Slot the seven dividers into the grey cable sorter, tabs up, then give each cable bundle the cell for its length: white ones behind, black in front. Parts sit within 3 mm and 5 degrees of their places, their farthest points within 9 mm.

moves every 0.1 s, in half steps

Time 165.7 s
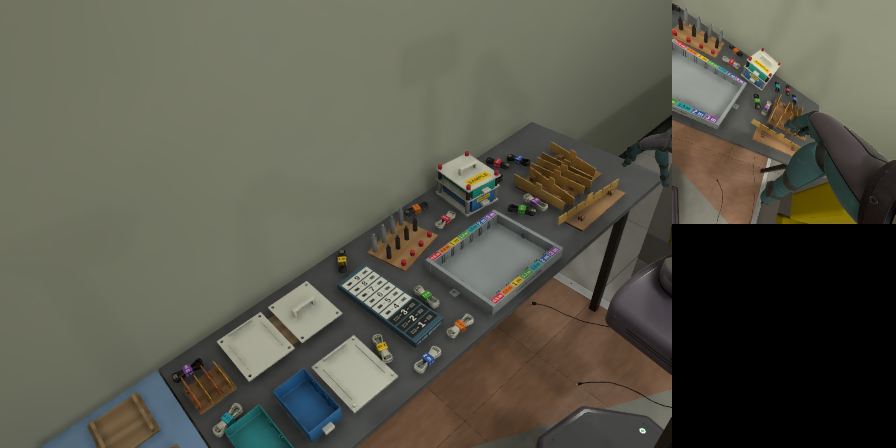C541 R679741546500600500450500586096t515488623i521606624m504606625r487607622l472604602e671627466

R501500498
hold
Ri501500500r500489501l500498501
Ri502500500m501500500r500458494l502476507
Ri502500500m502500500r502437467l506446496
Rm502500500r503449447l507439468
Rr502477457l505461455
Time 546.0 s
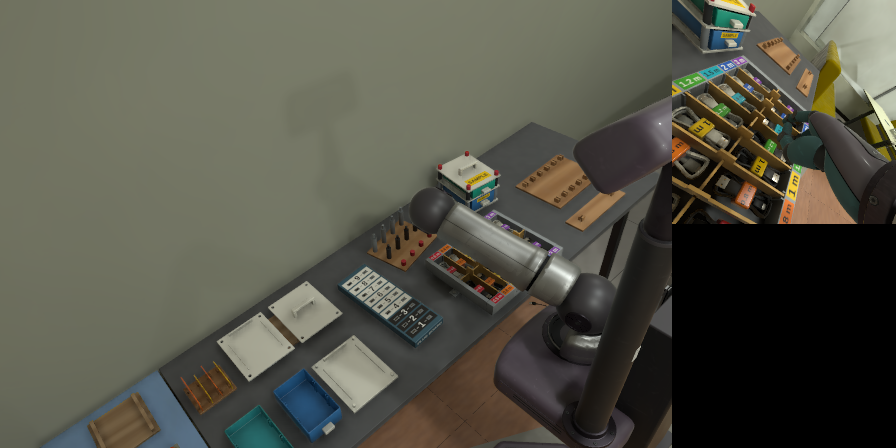C541 R589804532506600505574492567000t533578595i529610622m505540564r490538559l478537555e525689468

R523546498
R512548499
R505540498
R503532499
R503522499
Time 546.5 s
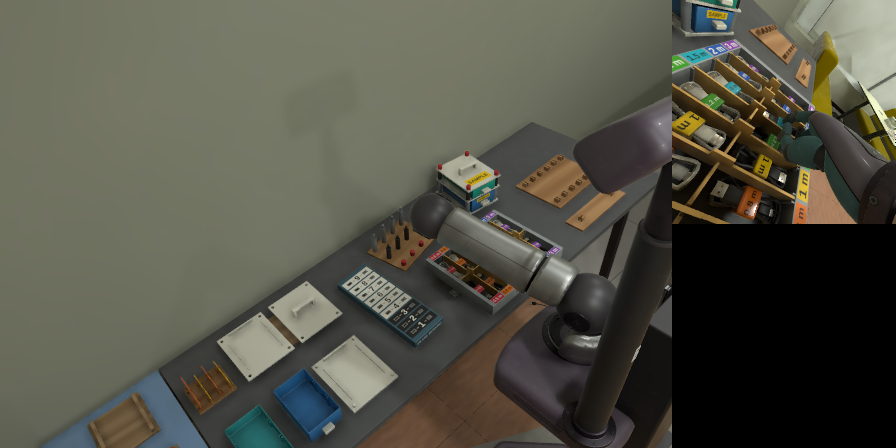C541 R591813532507600505578492563000t533578595i529610622m505540564r490538559l478537555e526696471

R502516501
hold
R503504504
R502502505
R504502506500500500500
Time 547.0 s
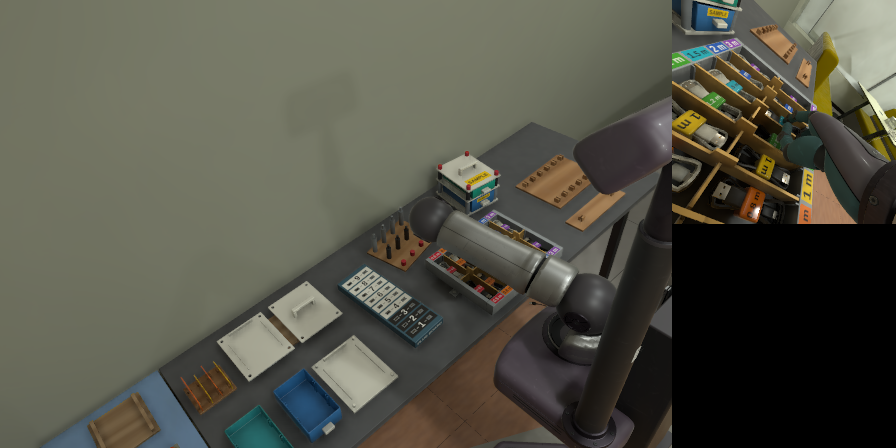C541 R592814533507600505578491563000t533578595i529610622m505540564r490538559l478537555e526698471

R504502506
R504502506
R504500506i500501499
R505498504i501502499
R503488504
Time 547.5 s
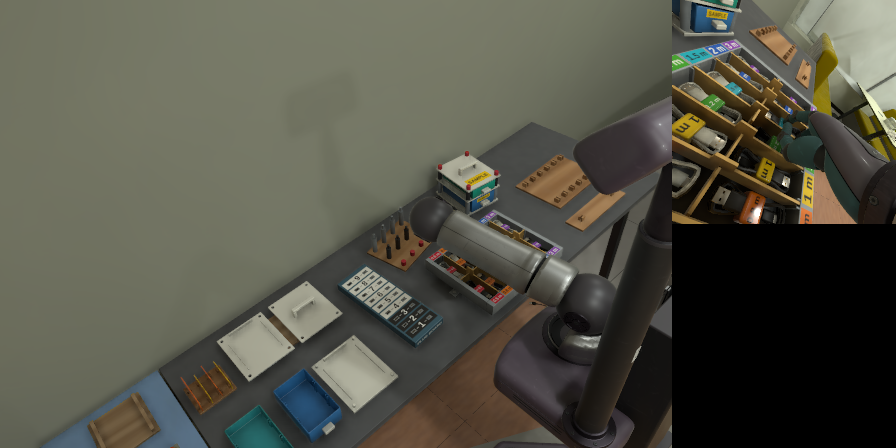C541 R592814534508600506578490562000t533578595i528609622m505540564r490538559l478537555e526699472

R502482501i502502499
R501490498
R500504496
R498514495
R499514497i499500501
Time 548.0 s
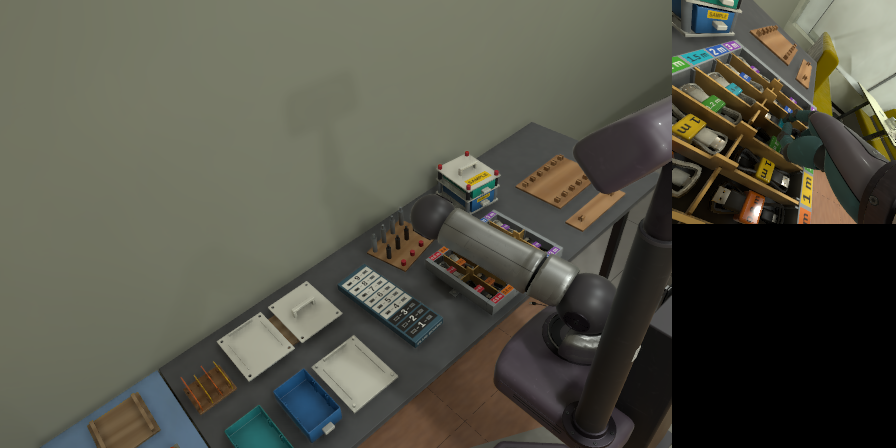C541 R592813533507600505578491563000t533578595i529610621m505540564r490538559l478537555e526697472

R499508497
R499504497
R497502496i500499500
R498502495i500499500
R498502495
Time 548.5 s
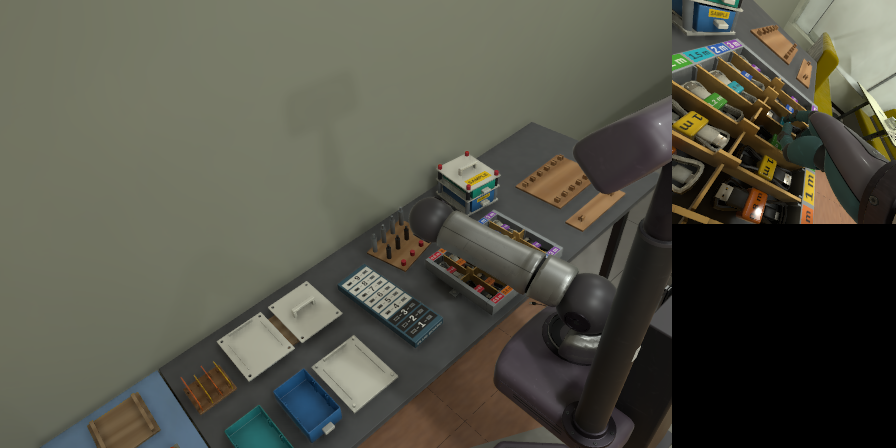C541 R591814533507600505578491563000t533578595i529613620m505540564r490538559l478537555e526699471

R498500495i500497501
R497498496i500496501
R499494497i499495502
R499486497i499495502
R501476498
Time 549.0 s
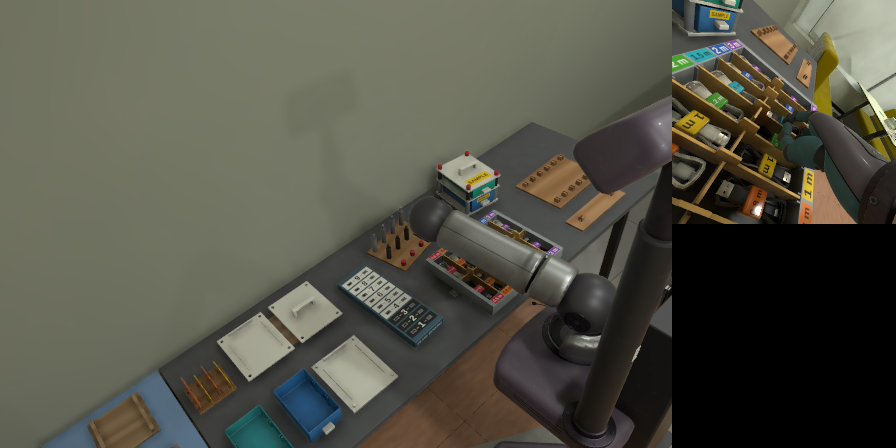C541 R590813533507600505577491563000t533578595i528608622m505540564r490538559l478537555e525698471

R503466499
R503460499i500501499
R502468501i500502499
hold
hold
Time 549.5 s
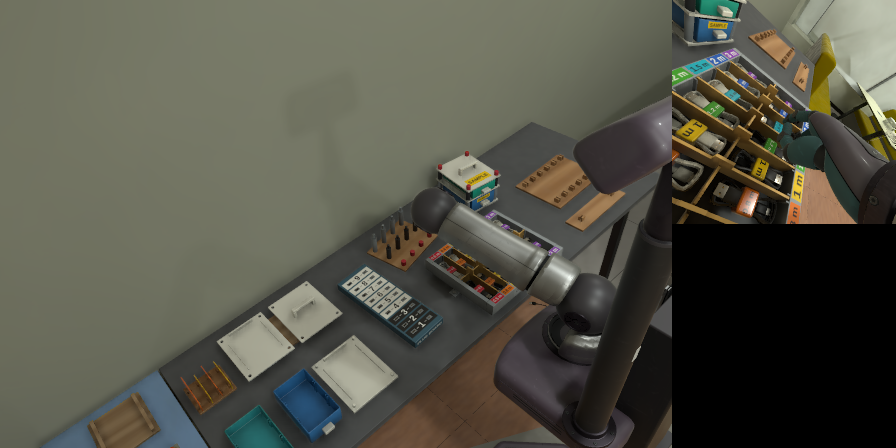C541 R590807533507600505577491563000t533578595i528609621m505540564r490538559l478537555e527691470

hold
hold
R499484502
R490472506500496500500
R464468525499488502500
R435476546499480502500e518462504
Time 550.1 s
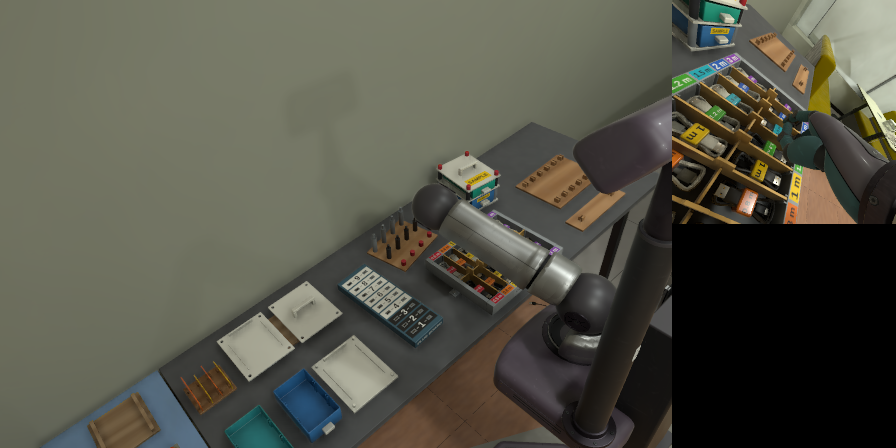C541 R589804534507600505576491564000t533578595i528609621m505540564r490538559l478537555e528688470

R411486564498472504500
R401494572498468504500
R394496575498466504500
R396500572498468504500
R415514561499474502500
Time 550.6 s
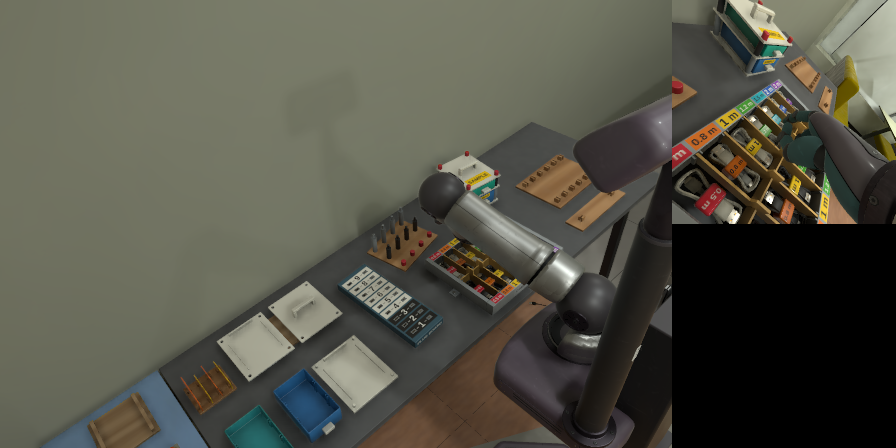C541 R570803547504600505562494578000t533578595i528609621m505540564r490538559l478537555e532683472

R439532544499480502500
R465544525
R483548512
R493544505
R496536503
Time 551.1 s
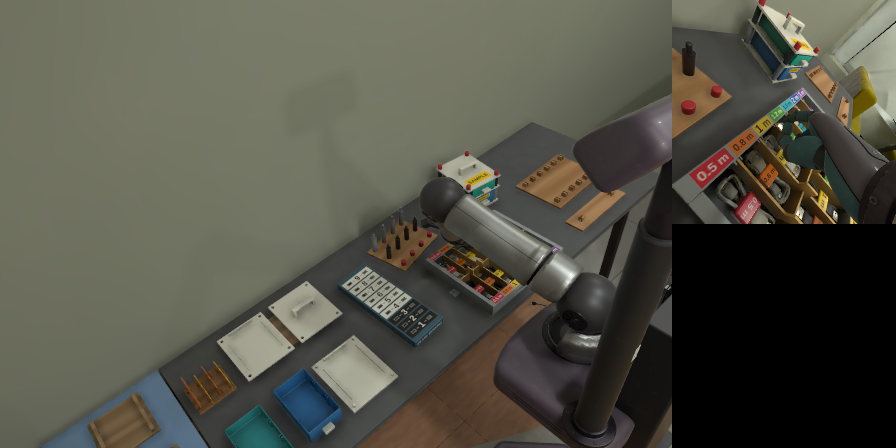C541 R561810553503600504555495583000t533578595i528609621m505540564r490538559l478537555e532690475

R499528502
R500522500
hold
R503508499
R505506498
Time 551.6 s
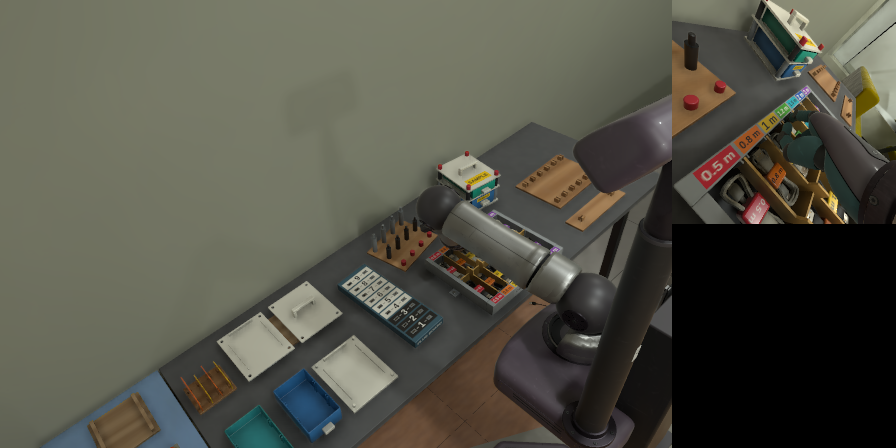C541 R561814554503600505555494583000t533578595i528611621m505540564r490538559l478537555e530694475

R507506499i501499501
R508504497497500501500
R508504497i500499501
R508504497
R507502499
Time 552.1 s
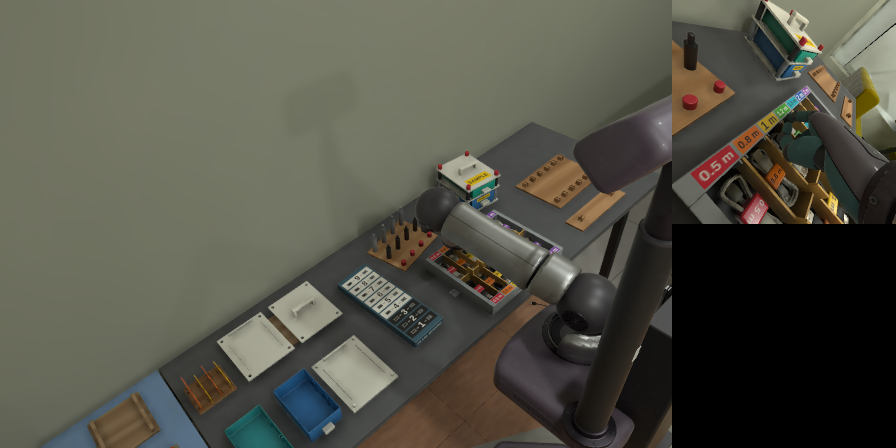C541 R561814554503600506554494584000t533578595i530610621m505540564r490538559l478537555e530695475

R505500498
R505498498i499499500
R505496498
R505492498i499500500
R505482498
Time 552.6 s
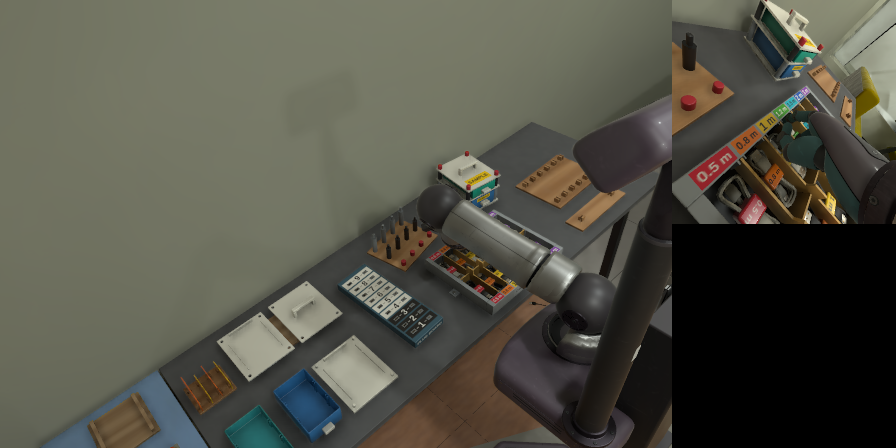C541 R562813554503600505555494584000t533578595i529609622m505540564r490538559l478537555e530694475

R504472497i499501500
R504460497e517458502
R501458498e520452501
R501466498
Ri501500500
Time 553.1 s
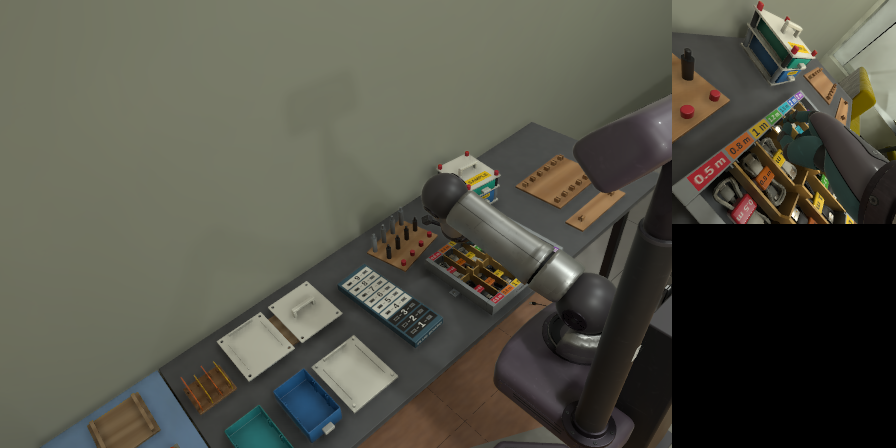C541 R562807553503600504555495584000t533578595i528610622m505540564r490538559l478537555e533686475

hold
hold
R503498499
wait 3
R520500510500506500500
R540500522503512499500
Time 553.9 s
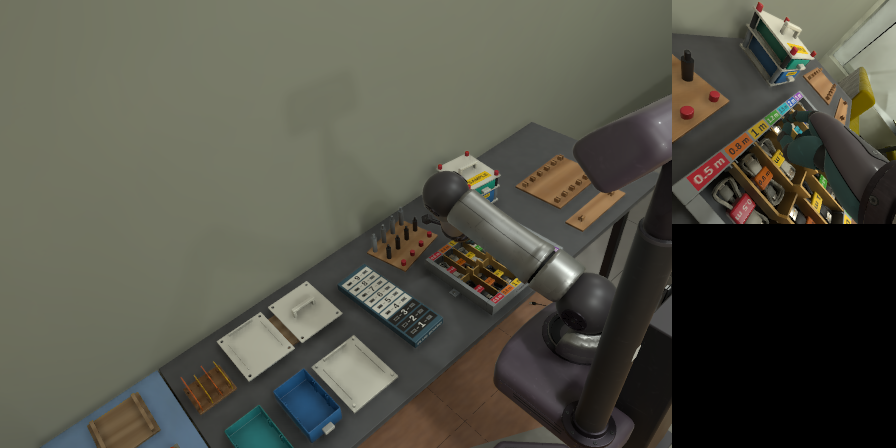C541 R562806554503600504555495583000t533578595i529610622m505540564r490538559l478537555e534685476

R574502540503524499500
R600504555504532497500
R621504566504540497500
R626508566504540497500
R603520554503532499500
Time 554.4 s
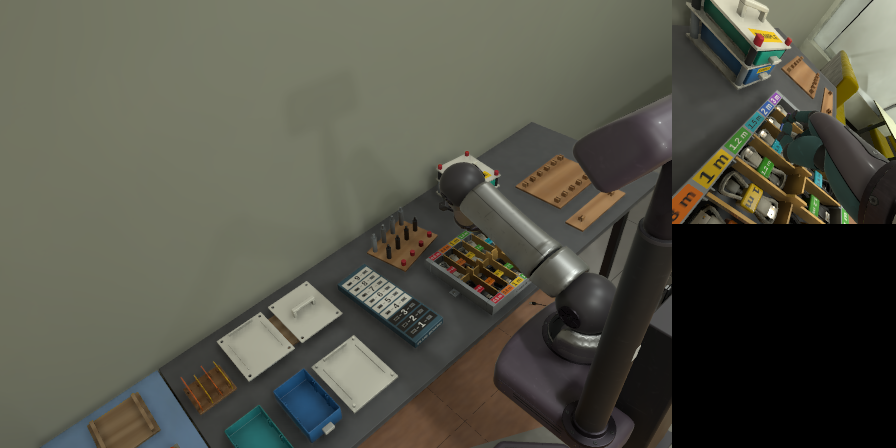C541 R581807564506600505571492570000t533578595i529610622m505540564r490538559l478537555e546688487

R570534534501522498500e554542544
R536536518
R517530506501506498500
R506520501
R503514499
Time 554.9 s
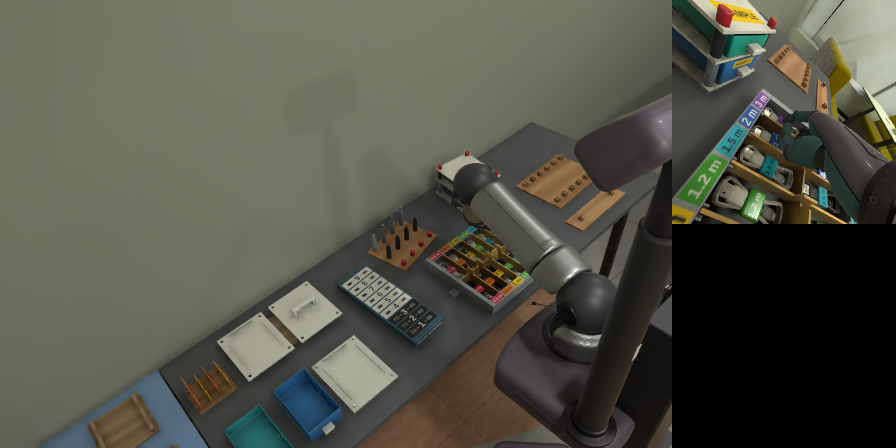C541 R590813569507600505578492563000t533578595i529610622m505540564r490538559l478537555e553695493

hold
R502504496
R503502495
R505502494i499500500
R506500492i499499500
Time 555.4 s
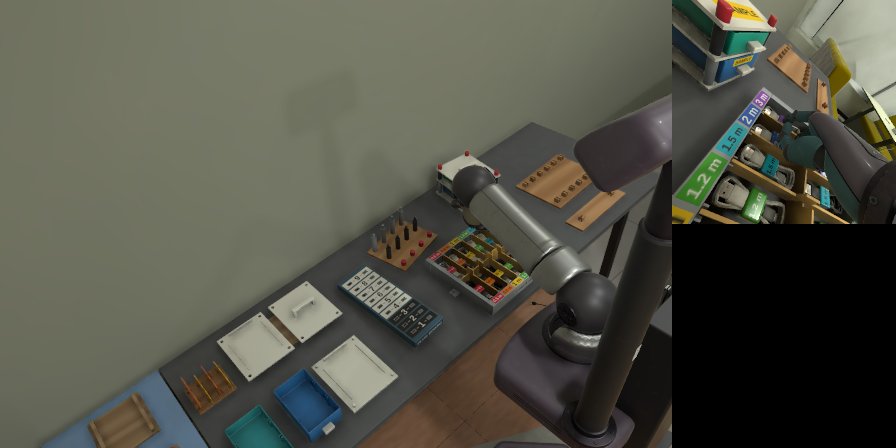C541 R590814569507600506577491563000t533578595i529611621m505540564r490538559l478537555e552696492

hold
R505498494
R504494495
R504486497
R503476499i498498501
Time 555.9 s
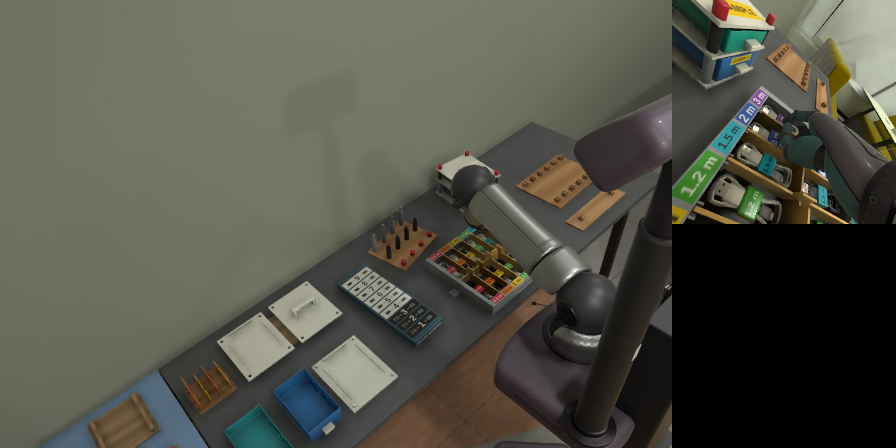C541 R591813568507600505577491563000t533578595i529610621m505540564r490538559l478537555e552695492

R500466500i500499500
R501460498
R501468498i501501500
hold
hold
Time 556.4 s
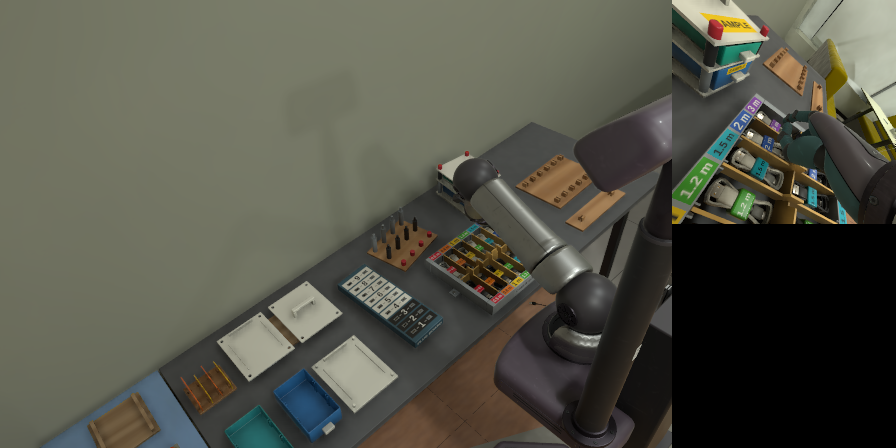C541 R591808568507600505578491563000t533578595i529610621m505540564r490538559l478537555e553690491

R501496498
hold
hold
R506484492
R513472482
R535470455
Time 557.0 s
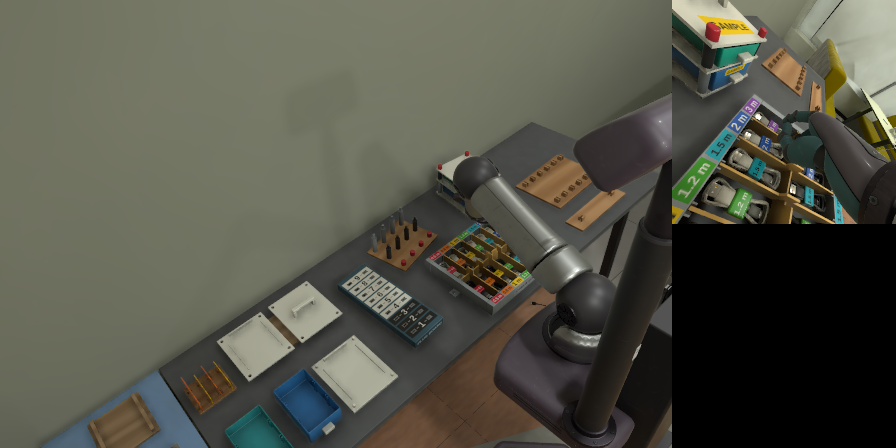C541 R591806567507600505578491562000t533578595i529610622m505540564r490538559l478537555e552688491

R556480425
R574490403
R580498394
R570512407
R556530427
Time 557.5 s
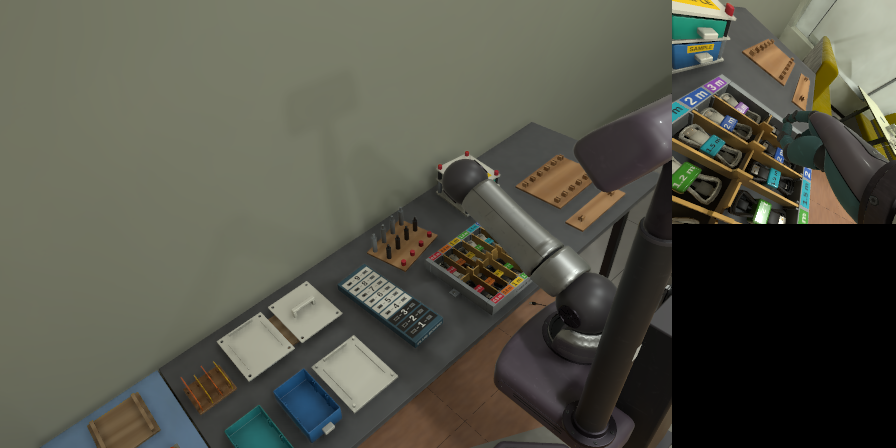C541 R604804551507600505577491563000t533578595i529610622m505540564r490538559l478537555e544687485

R535544455
R520548477
R507542490
R504532495
R501522498
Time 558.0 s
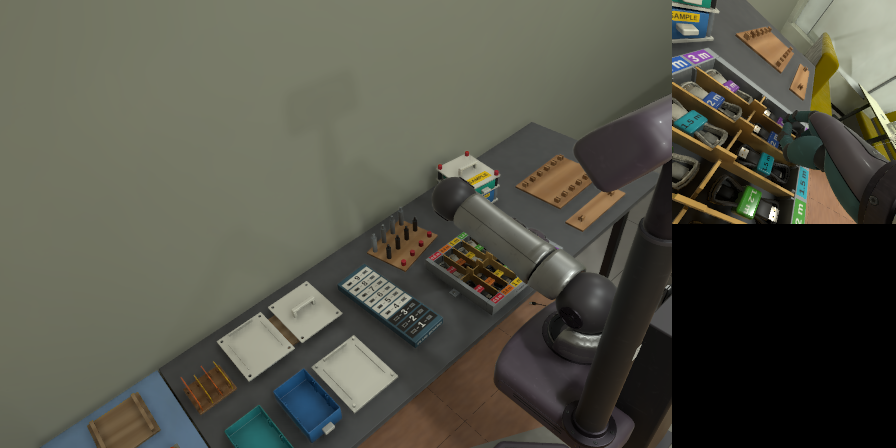C541 R608812545507600505578491563000t533578595i529610622m505540564r490538559l478537555e540698485

R501516498
R498508499
R495504497
R492502498
R492502498
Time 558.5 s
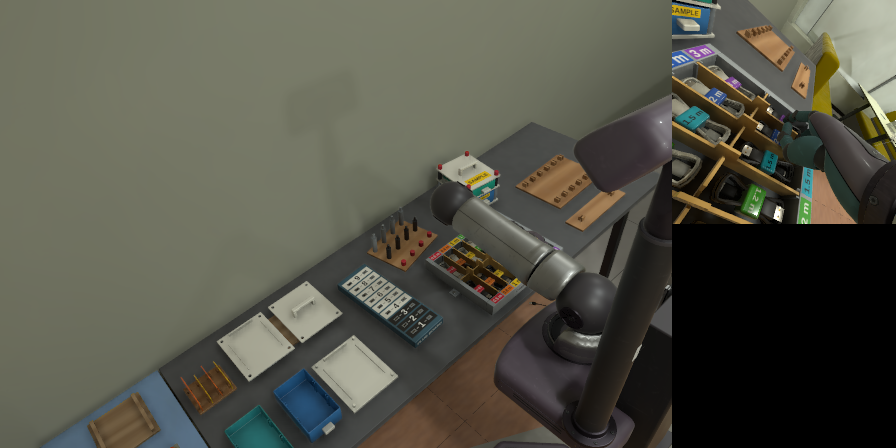C541 R607814545507600505578491562000t533578595i529612621m505540564r490538559l478537555e539700484

R491502500
R491500500
Ri500497501
R496494498i501496501
R499486497i501496501
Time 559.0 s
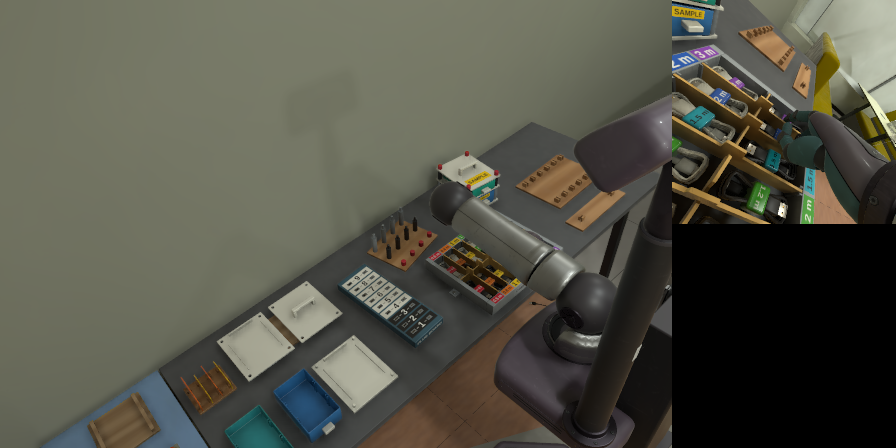C541 R606814545507600505578491562000t533578595i528612621m505540564r490538559l478537555e538699484

R501480498i501495501
R504488500i500498501
R506504501i500501500
R506514501
R504514500
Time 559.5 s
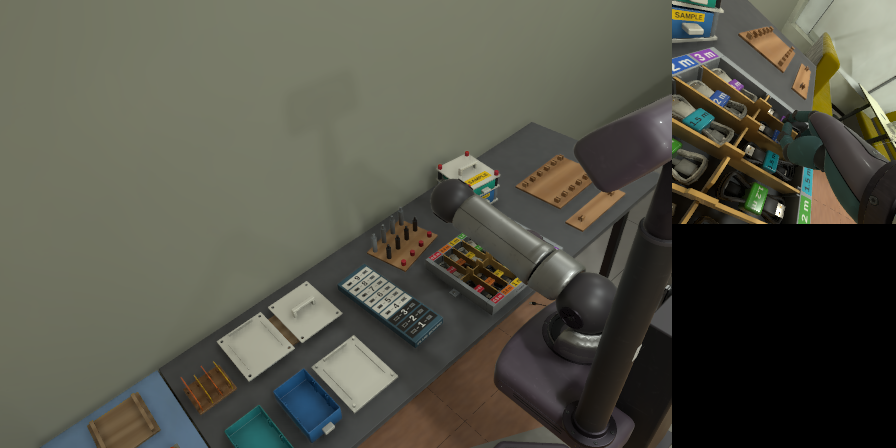C541 R606813545507600505578491563000t533578595i529609622m505540564r490538559l478537555e539698484

R504508500
R504504500
hold
R505502503i499501500
R505502503
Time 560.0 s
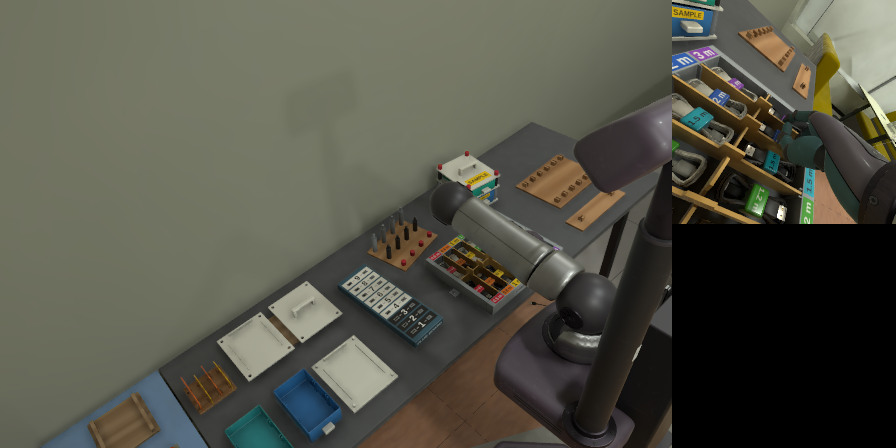C541 R607814546507600506578491562000t533578595i529609622m505540564r490538559l478537555e539700484

R507502504
R506500501
R504498500i500502499
R503488499
R503478499
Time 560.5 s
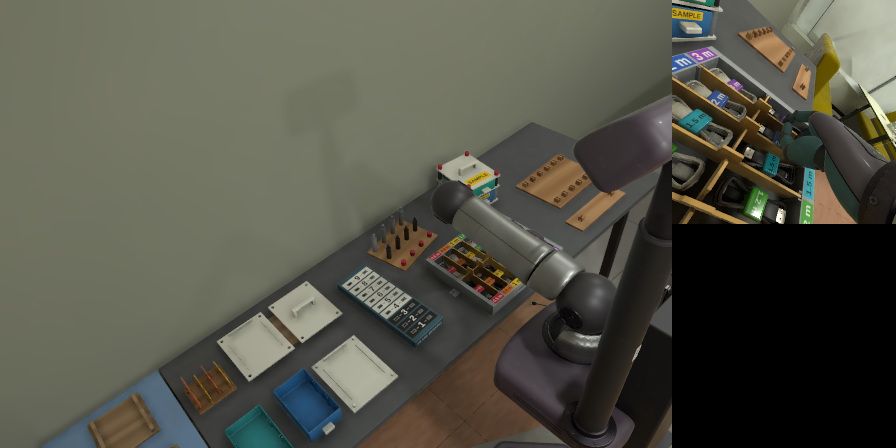C541 R607813546507600506577491563000t533578595i529610621m505540564r490538559l478537555e539699485

R503466499
R503460499i500499500
R502468496
R501480498
hold
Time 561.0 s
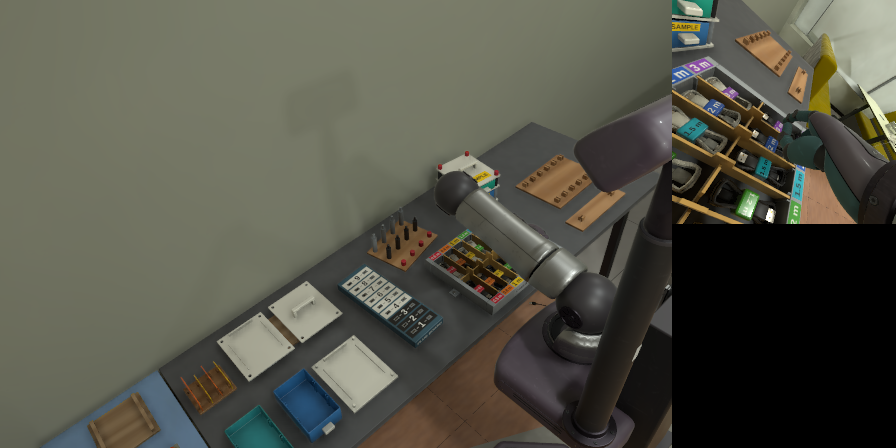C541 R607808546507600505578491562000t533578595i528610621m505540564r490538559l478537555e541693485

hold
hold
hold
R498484499
R488470501500496500500
R455468505499490502500
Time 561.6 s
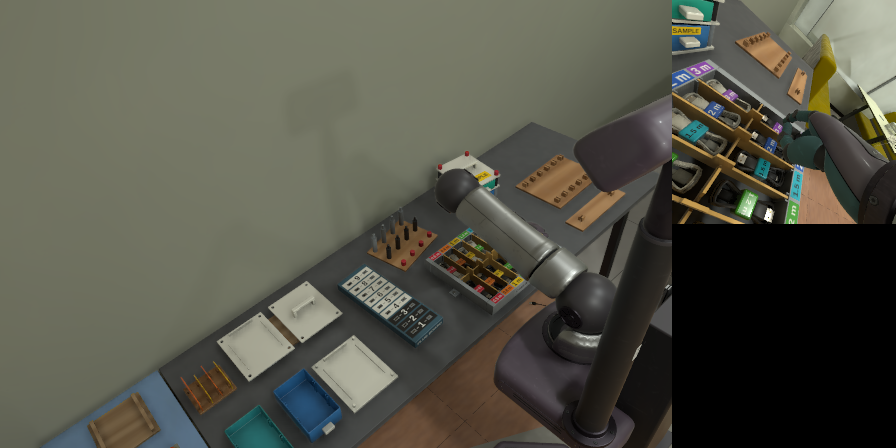C541 R607806546507600505577491563000t533578595i528610621m505540564r490538559l478537555e541690484

R420476510499484502500
R390486515499478502500e477470469
R376494517499476502500e476474468
R371496519499474502500e478480472
R369498518498474504500e479484474
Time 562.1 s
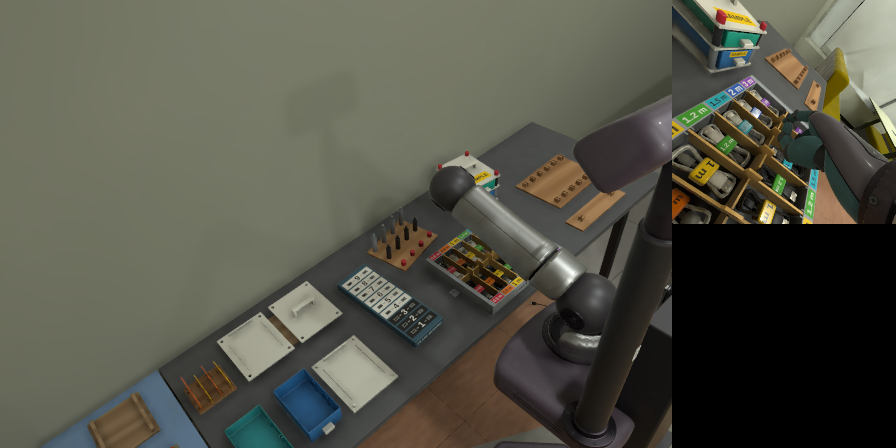C541 R587803549505600505568493573000t533578595i529610621m505540564r490538559l478537555e537685478

R368498520498474504500
R373502518496474503500
R395518514497478501500
R424532510499484502500
R457546506
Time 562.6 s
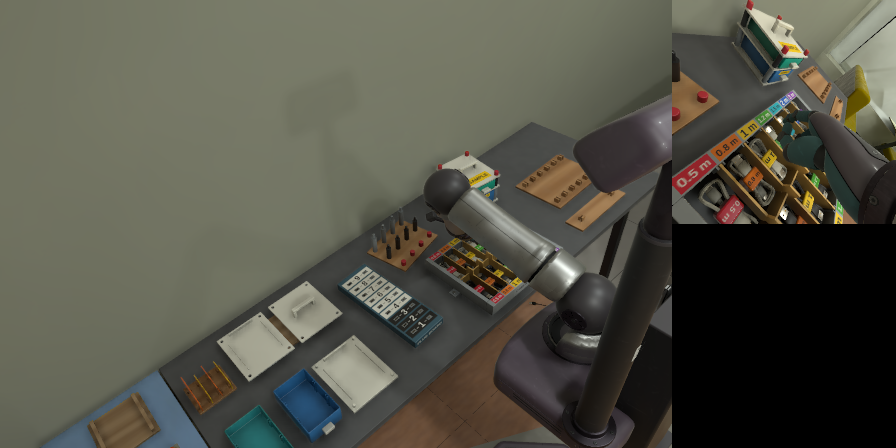C541 R564805553503600504556495583000t533578595i529610621m505540564r490538559l478537555e534684475

R480548504
R492544503
R497536501
R497528501
R500522500
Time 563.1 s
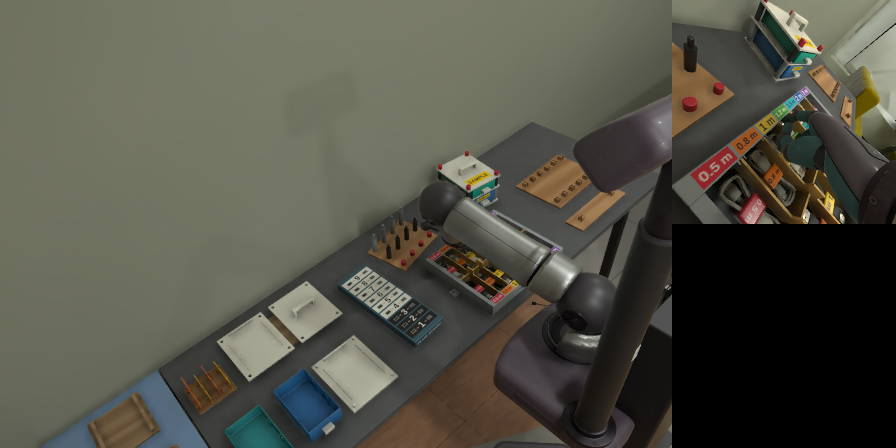C541 R561813553503600504555495584000t533578595i529610621m505540564r490538559l478537555e531692476

hold
R504508497i500499501
R506506496
R509504495
hold
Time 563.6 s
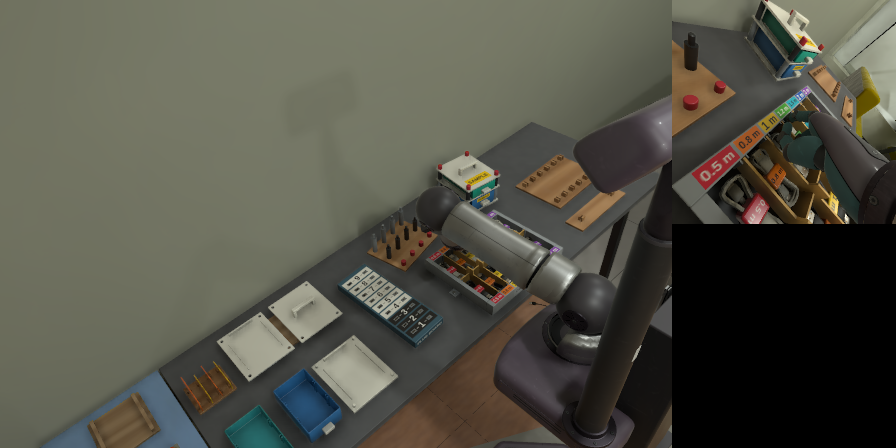C541 R561814554503600506554494584000t533578595i529611621m505540564r490538559l478537555e530695475

R509504495
hold
hold
Ri499498501
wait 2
Ri498498501
R506502496
R506500496
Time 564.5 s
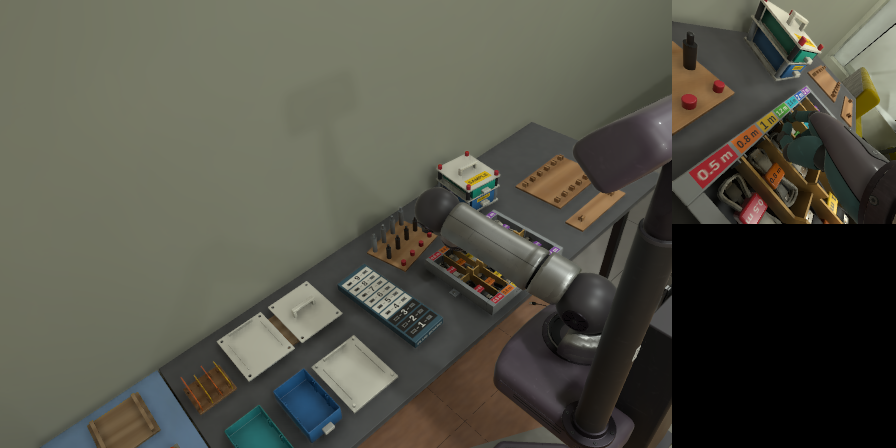C541 R562814553503600506554493584000t533578595i530610621m505540564r490538559l478537555e529695475

R505498498
R505496498
R505492498i498498500
R506482496
R505472498i498499500
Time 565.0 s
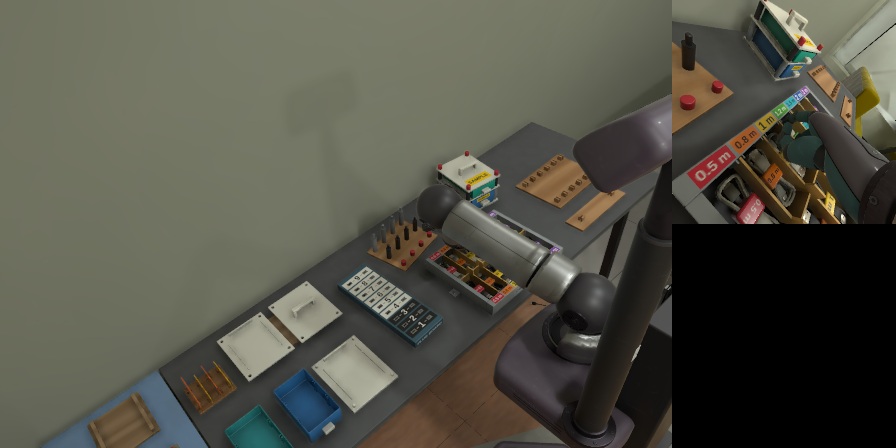C541 R562813553503600505554494584000t533578595i528608622m505540564r490538559l478537555e530693475

R503460499i500501500
R501458498i501502500
R501466498
hold
hold
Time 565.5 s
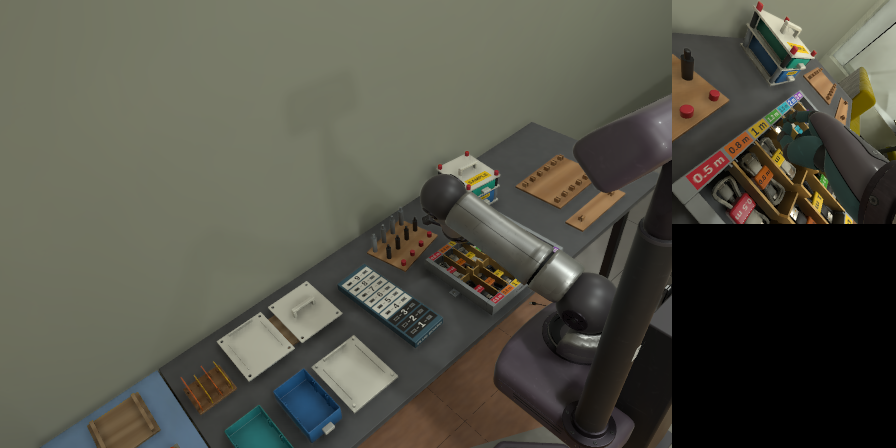C541 R562806553503600505555495584000t533578595i528610622m505540564r490538559l478537555e532686475

hold
hold
R507486495500504500500
R518474486500508500500
R539474470500520500500e514466498
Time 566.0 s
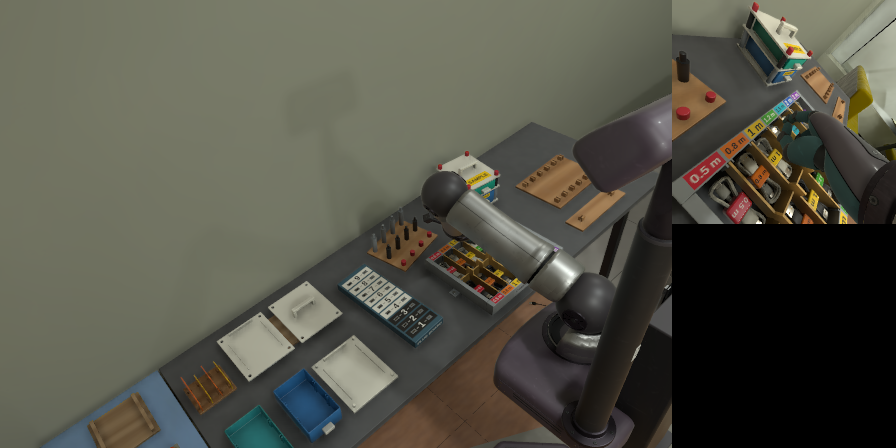C541 R563804552503600504557495582000t533578595i528610622m505540564r490538559l478537555e533684474

R563482453500532500500e513472500
R578492440500542500500e513480502
R585496435500548500500e512486503
R589498432500550500500
R591500433498550499500
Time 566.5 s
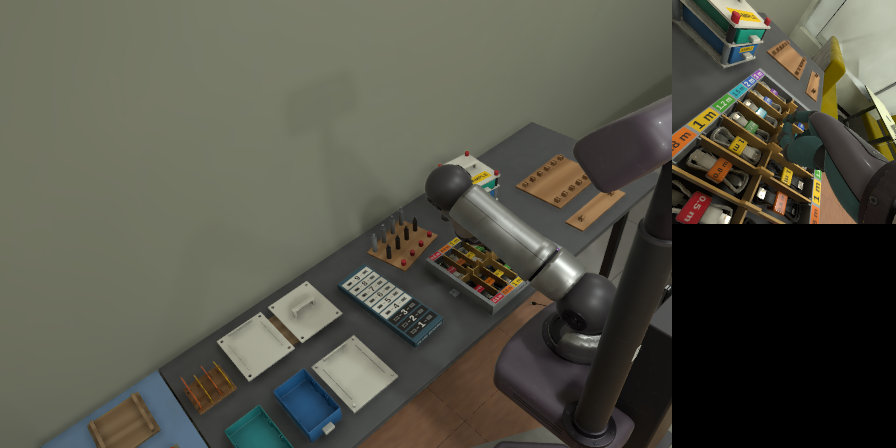C541 R578803541504600504578495563000t533578595i528610622m505540564r490538559l478537555e535680474

R591500433500548500500
R588502434498548499500
R575514441500542500500
R561530452500534500500
R539544470
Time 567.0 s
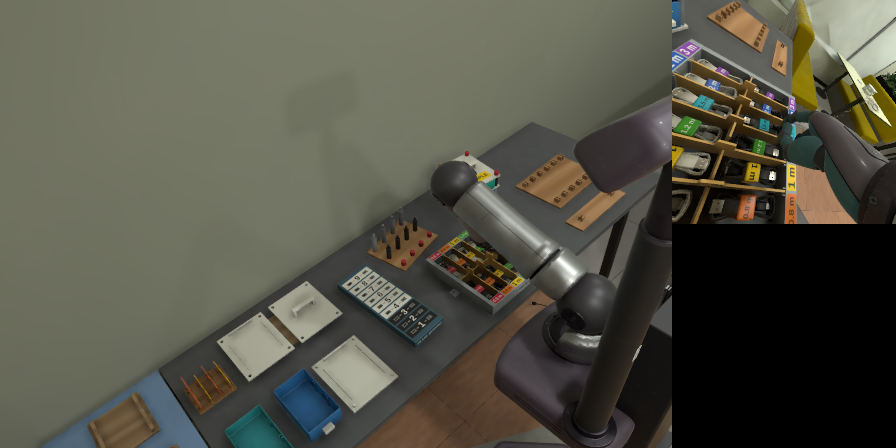C541 R593805529505600502592495538000t533578595i528610622m505540564r490538559l478537555e538680477

R521550484
R509546491
R505538494
R504528495
R504522497
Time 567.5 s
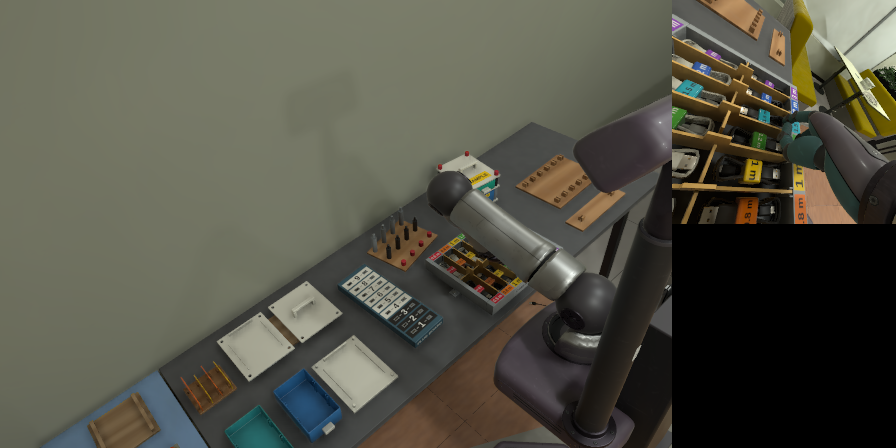C541 R595813528505600502593495536000t533578595i528610622m505540564r490538559l478537555e536688479

R501514498
R496508498
R494506499
R493504501
R493504501i501498500
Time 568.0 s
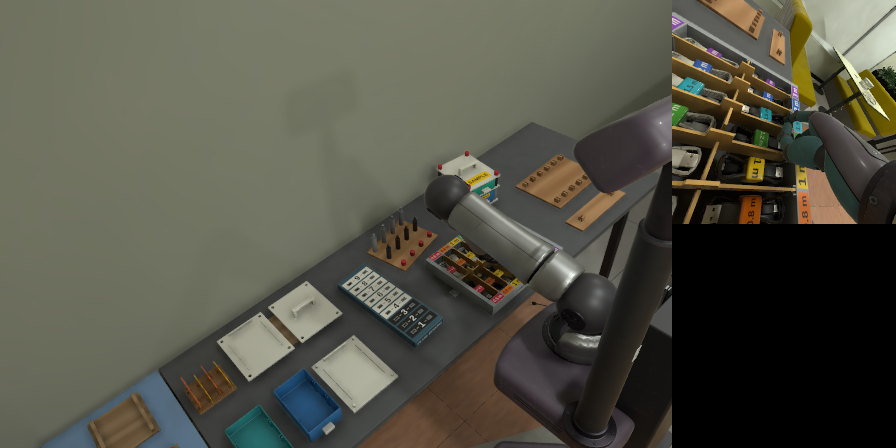C541 R595814528506600503593494535000t533578595i528613620m505540564r490538559l478537555e535690479

R493502501i501497501
R494500499i501496501
Ri501495502
R496498498i501494502
R498496499i502494502
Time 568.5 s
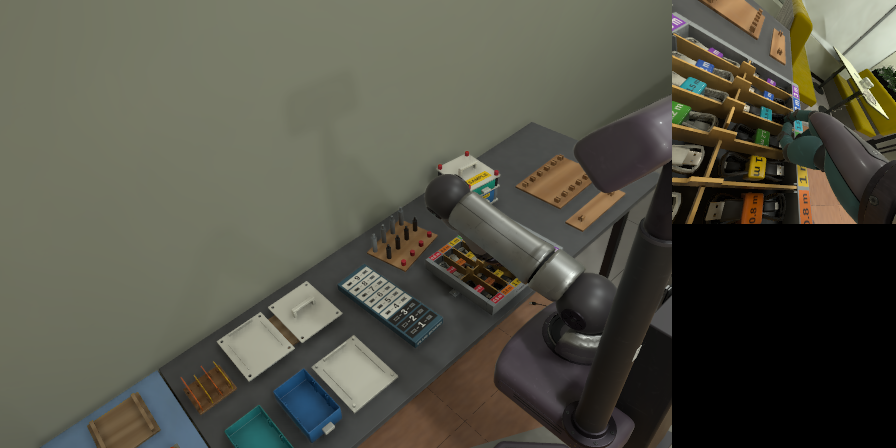C541 R594814528505600503593494535000t533578595i529613620m505540564r490538559l478537555e535690479

R498492499i502493502
R500490500i501494502
R500480500i500494502
R503472499i499495502e515466501
R503462499i499502500e517458497
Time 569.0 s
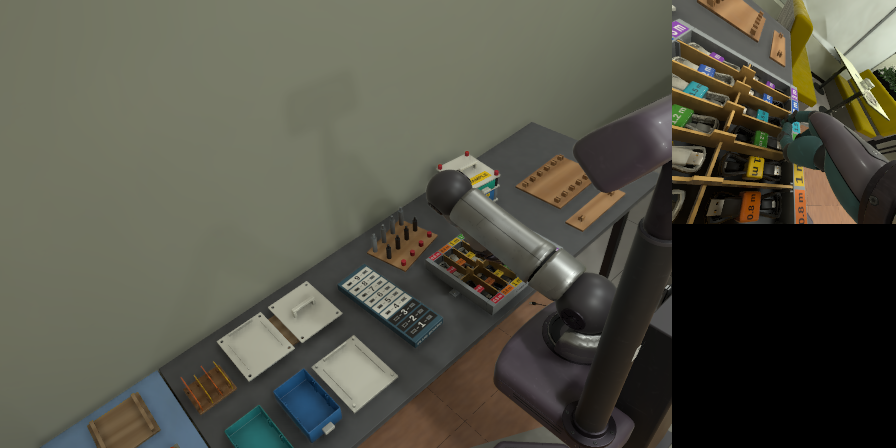C541 R593811528505600502593495536000t533578595i529604623m505540564r490538559l478537555e536687478

R503458499i499504499e518456495
R501468498i500505499e512468495
R501480498e506482496
Re503492499
hold
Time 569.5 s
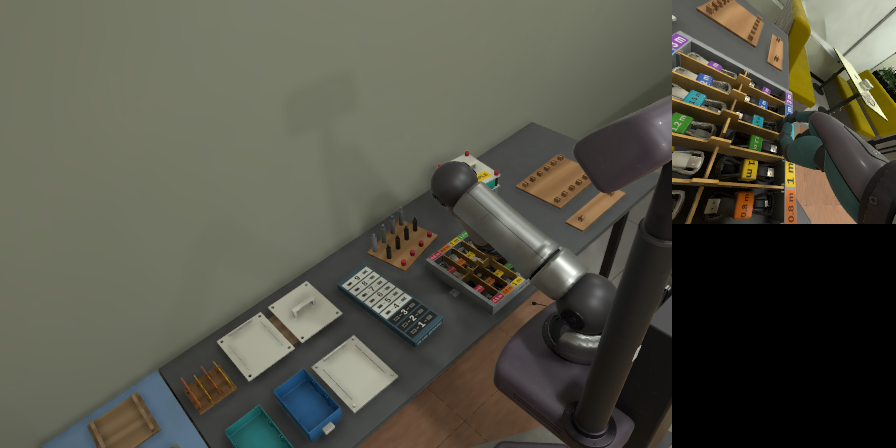C541 R593806528505600502593495536000t533578595i529610622m505540564r490538559l478537555e538681478

hold
hold
R499486506500498500500
R496474518500492500500
R484474546500480500500
R473482569500468500500
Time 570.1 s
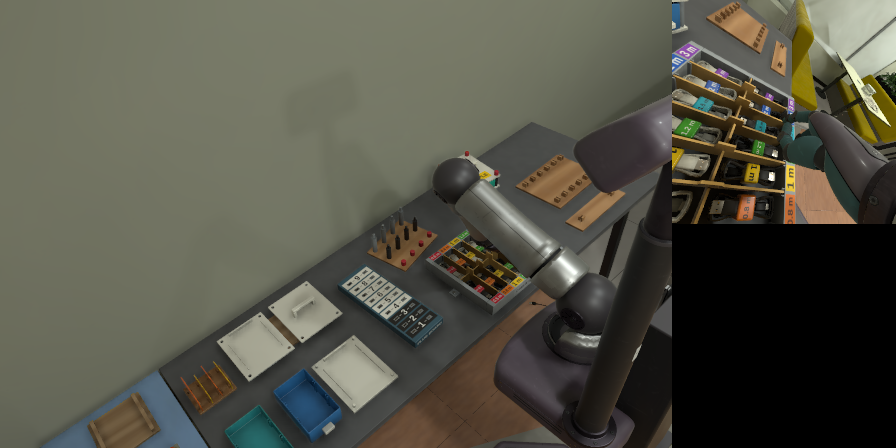C541 R592803532505600502591495541000t533578595i529610622m505540564r490538559l478537555e539679477

R465492590500458500500
R461496599500452500500
R459498602500450500500
R459498602500452500500
R461498603500452500500
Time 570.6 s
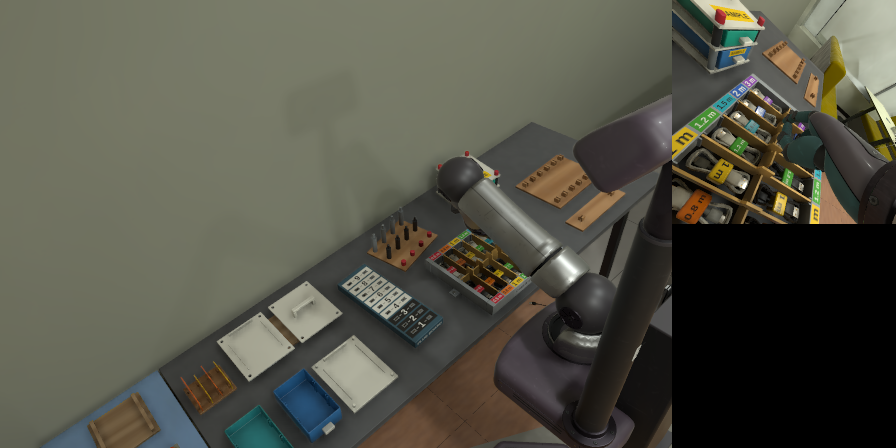C541 R584803551504600503574495568000t533578595i529610622m505540564r490538559l478537555e542681481

R463502600502452501500
R469514587502458501500
R474530567502466501500
R482544542
R492550521
